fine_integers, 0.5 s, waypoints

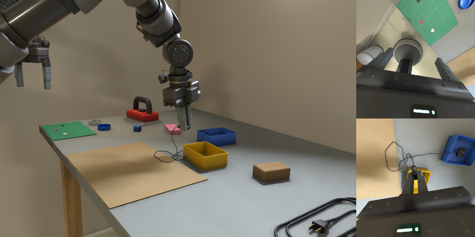R 499 -569 944, 14 -9 -99, 94 -29 16, 11. L 455 -41 1032, 0 0 -100, 0 -100 0, 110. Camera -254 -838 1153, 91 35 -23, 37 -93 3
49902,-56930,94421,24030,17624,894,1096,45544,-4054,103240,-31410,1,1,11000

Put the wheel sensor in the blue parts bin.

64509,-60185,93011,16619,23500,252,808,45526,-4063,103258,-31414,5,17,11000
